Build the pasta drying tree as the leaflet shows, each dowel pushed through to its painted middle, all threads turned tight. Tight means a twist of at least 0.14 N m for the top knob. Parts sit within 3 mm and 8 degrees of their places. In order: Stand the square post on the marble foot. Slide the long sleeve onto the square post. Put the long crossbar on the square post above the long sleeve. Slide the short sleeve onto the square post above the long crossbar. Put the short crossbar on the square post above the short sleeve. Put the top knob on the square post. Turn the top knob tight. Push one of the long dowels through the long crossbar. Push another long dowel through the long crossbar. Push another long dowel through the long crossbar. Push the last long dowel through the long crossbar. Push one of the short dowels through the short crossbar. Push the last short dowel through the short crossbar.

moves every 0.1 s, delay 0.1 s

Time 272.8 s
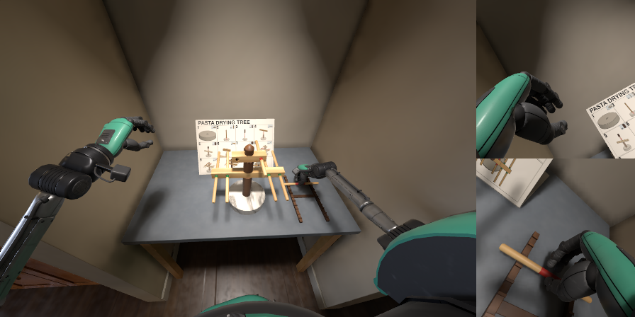C542 R582660384502600499496501600013t515533624i524561625m506561625r490540566l479539560e590588280 L435566351522562575497578437019t515470625i521436625m504436625r488435622l472433609e400592227 E485540

R500505500
hold
hold
Rt500502500i500498500m500497500
Rt500505500i500496500m500495500
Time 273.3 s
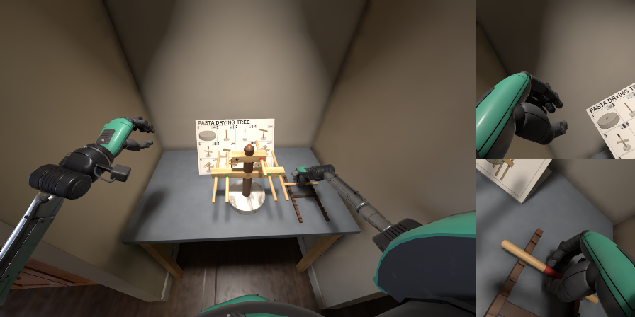C542 R581662384502600499496501600013t515533624i524561625m506561625r490540566l479539560e590588280 L435566351522562575497578437019t515470625i521436625m504436625r488435622l472433609e400592227 E485540

Ri500496500m500495500
Rt500499500i500495500m500500499
R500500499t500504499i500499500m500498499r500500499
Rt501509497i499498498m500496498r500500498l500500498
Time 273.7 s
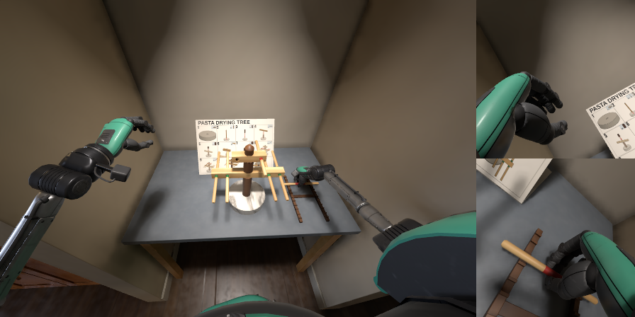C541 R582662384502600499496501600010t515533625i524557626m506558625r490540566l479539560e590588280 L435566351522562575497578437019t515470625i521436625m504436625r488435622l472433609e400592227 E485540

Rt501513496i499497498m500495498r500500497l501500497
Ri499496498r500500497
Ri499495499m499494498r500500497l501501497
Rt501510497r500500497
